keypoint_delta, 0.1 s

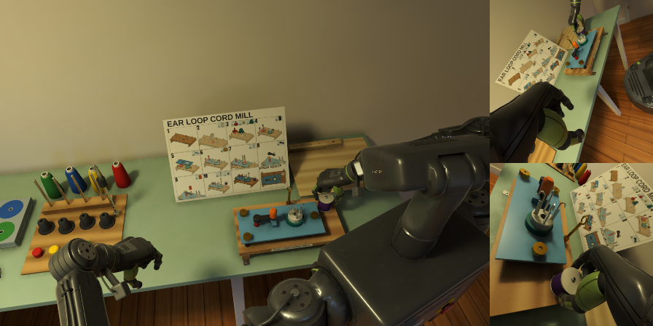R 238 926 739, -1 100 0, -93 -1 38, 27, tips 15 18 125, 15 74 125, 6 45 63, -10 43 56, -22 41 51. L -253 774 404, 1 100 0, -61 0 -79, 25, tips 15 -19 125, 15 -74 125, 7 -44 74, -10 -40 66, -21 -39 60. Base. Camera 1770, -2 71 70, 100 3 0

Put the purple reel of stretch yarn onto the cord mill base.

R500501500497501502505501498t500499500i500501500m500500501r500499500l501499500 L500500500502500504497500496t500500500m500500500r500500499l499500500 B500500500
